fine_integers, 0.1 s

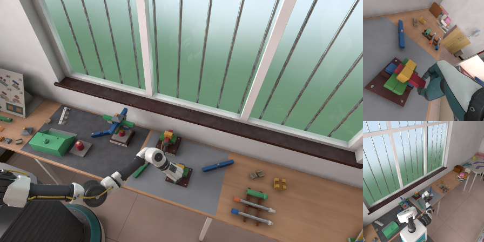R 430 -701 79, -1 -2 -100, 1 -100 2, 8, tips 15 30 124, 15 63 125, 7 45 63, -10 42 56, -22 42 51. Base. Camera -99 -854 1228, 62 17 -77, 31 -95 4
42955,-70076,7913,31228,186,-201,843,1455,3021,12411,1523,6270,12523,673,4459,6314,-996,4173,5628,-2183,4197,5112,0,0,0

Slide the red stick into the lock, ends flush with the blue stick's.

44447,-70053,7798,31207,201,-191,0,1733,5224,11671,1887,4114,11725,670,4463,6304,-1056,4228,5582,-2153,4198,5102,-13,-16,1
